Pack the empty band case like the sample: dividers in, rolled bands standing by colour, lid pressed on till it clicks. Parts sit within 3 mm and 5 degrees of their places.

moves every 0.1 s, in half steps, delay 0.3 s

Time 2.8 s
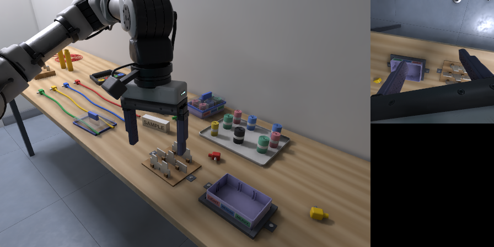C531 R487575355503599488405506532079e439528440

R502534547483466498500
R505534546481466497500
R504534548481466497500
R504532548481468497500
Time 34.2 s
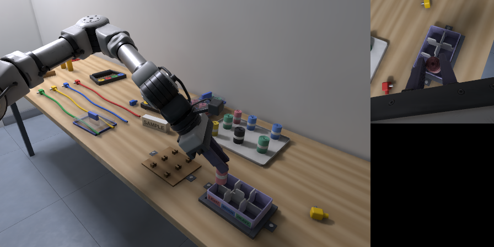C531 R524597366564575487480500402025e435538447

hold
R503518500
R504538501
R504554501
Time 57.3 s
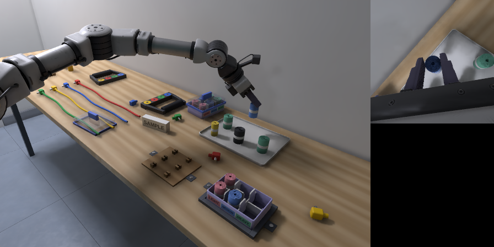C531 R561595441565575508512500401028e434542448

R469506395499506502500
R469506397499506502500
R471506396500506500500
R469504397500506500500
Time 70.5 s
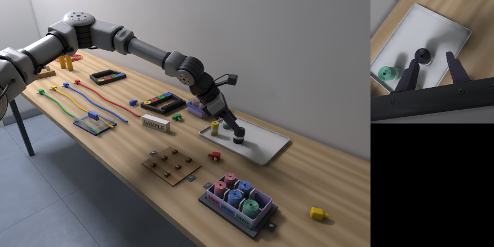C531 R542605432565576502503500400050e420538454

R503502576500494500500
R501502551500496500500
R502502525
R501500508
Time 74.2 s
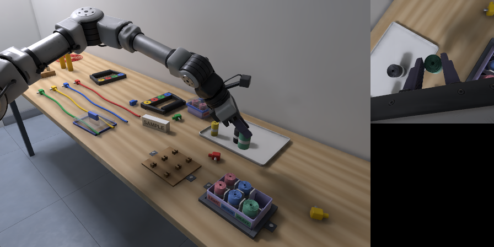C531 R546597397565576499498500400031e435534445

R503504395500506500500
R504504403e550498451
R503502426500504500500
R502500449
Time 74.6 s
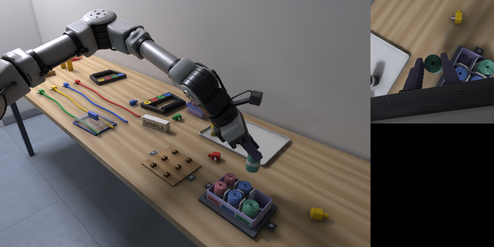C531 R547597373565576496495500400031e446534436

R500500476
hold
hold
R500500500
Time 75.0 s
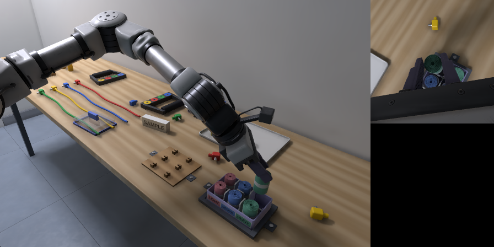C531 R547598359565576495493500400031e452534429

R501504498
R501518498
R501534498
R500548500
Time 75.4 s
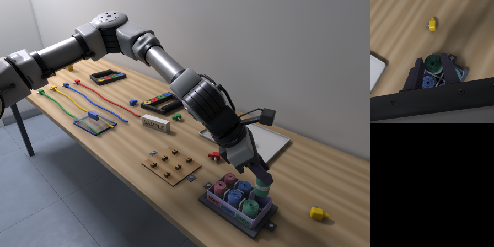C531 R547598359565576495492500400031e452534429

R500554500
R500548500
R500534500
R499518502
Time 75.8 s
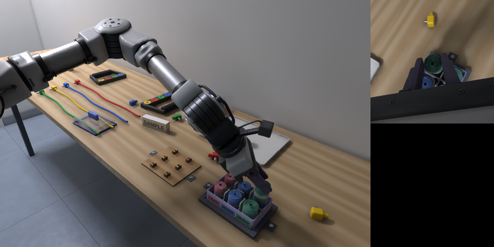C531 R547608359565576495492500400031e454540430

R500506500
hold
hold
R500500500500500500510
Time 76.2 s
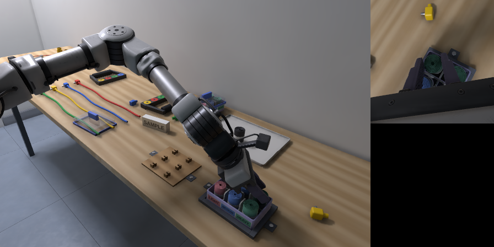C531 R547612359565576495492500400031e455543430

R500500500500500500506
hold
hold
hold
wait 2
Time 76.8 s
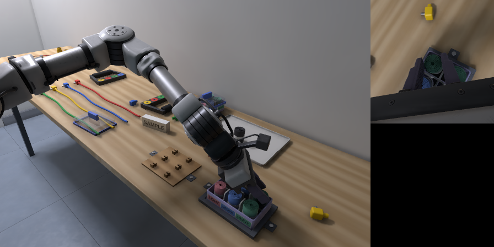C531 R547612359565576495492500400037e455543429

hold
R500480500e496482499
R497460503500500500493e490470502
R482446518500502500500e472462521
R460448537500506500500e452458538
R439468559500508500500
R426490571500510500500
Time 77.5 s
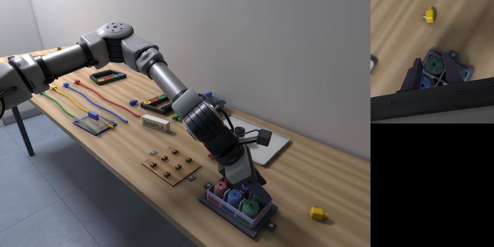C531 R547606359565576495492500400037e452538431

R418504577500512503500
R415508577500512503500e397486565
R415508577502512501500e392490558
R418508577500512500500e385518560
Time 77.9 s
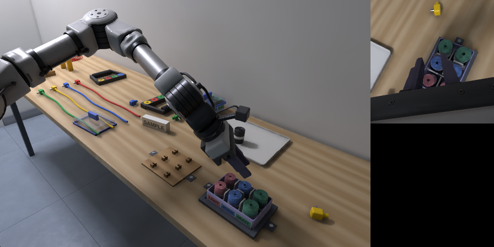C531 R534601372564576491486500401030e435533444

R418506577499512502500e379524555
R415506577500512503500
R413504573502512501500
R412506572502512501500
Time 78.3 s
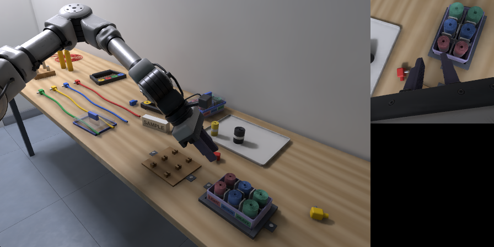C531 R516602388563576486478500403030e412534456

R412506572500510503500
R412506572500510503500
R412506569500512500500
R412506569500512500500
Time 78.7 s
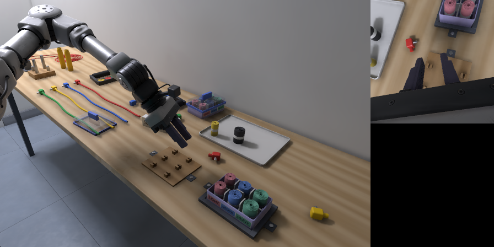C531 R495604405560578481469501405030e385532460

R410506571502512501500
R407506568502512501500
R407506565502512501500
R409506567500512503500
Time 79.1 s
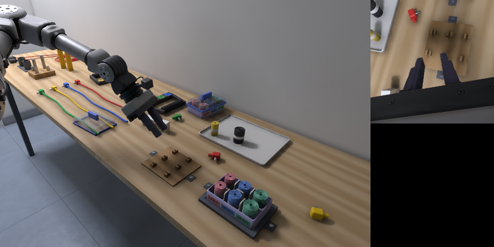C531 R476605420558578476461500408030e358536456

R407506568500512503500
R406506567502512501500
R404506565503512503500
R404508565503512503500
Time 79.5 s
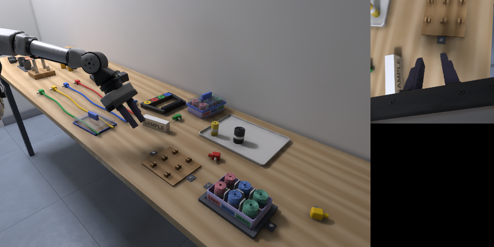C531 R459605432556578471454500411030e335548447

R406508567500512503500
R407508565500512503500
R410506562502512504500
R415506556503510503500
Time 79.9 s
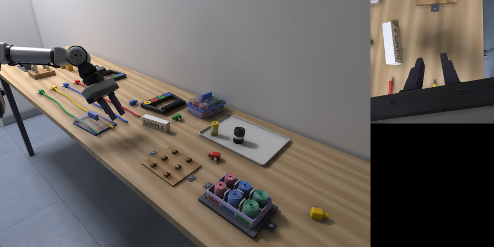C531 R439607445553578468447501415030e321555436

R435506545502508501500
R456504530
R480502514
R493502505500502503500
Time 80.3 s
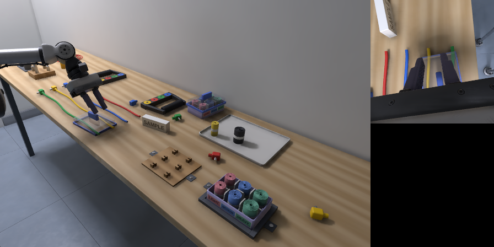C531 R421607457550579464441501419030e315559429

hold
hold
R496516499
R491532498e494508495
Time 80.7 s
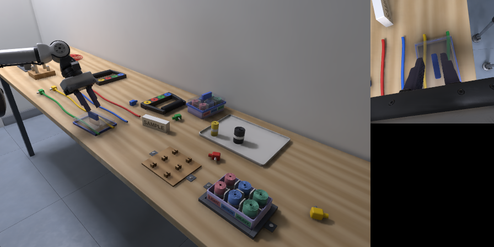C531 R417608460548579463439500421030e315559429

R493540499
R497538500500500500470
R500526500
hold
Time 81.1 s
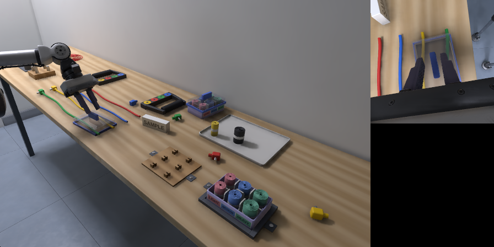C531 R416612459548579463439500421030e314560428

R500502500
hold
hold
hold
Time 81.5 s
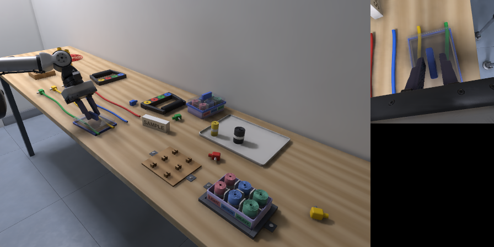C531 R416617459548579463439500421013e314562429

hold
R500484500
R500462500
R503432497
R511416491
R536428470500502500500
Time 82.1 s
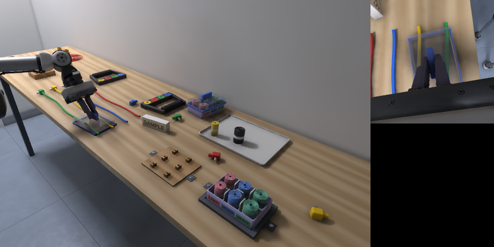C531 R416613459548580463439500421011e314560428

R564454447
R580480434498502499500e526476531
R584494430498502499500
R585502428
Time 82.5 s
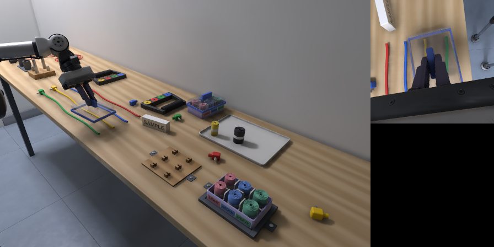C531 R420600455547580463439500421011e316553431

R588504428500502500500
R587502430498504499500
R585502428
R585502428
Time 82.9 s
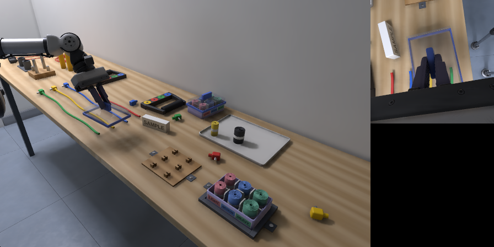C531 R438599441547580462438499422011e325549440

R585502428501502498500
R587502430
R587502430500502500500
R587500430498502499500e612464535
